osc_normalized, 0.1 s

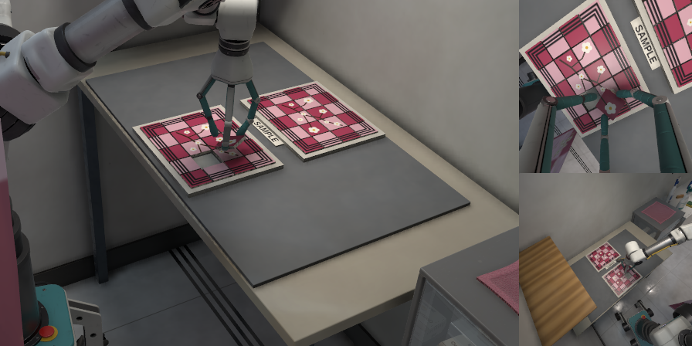R 506 -37 74, -3 4 -100, 67 -74 -5, 47, tips 0 -26 199, 29 14 200, -29 14 199. Base. Camera 87 -1283 922, 30 76 -58, 94 -33 6

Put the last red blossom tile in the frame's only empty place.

[-0.058, 0.020, -0.023, -0.016, -0.012, -0.193, 0.63, 0.000, 0.000, 0.000, 0.000, 0.000, 0.000, 0.000, 0.000, 0.000, 0.000, 0.000, 0.000]
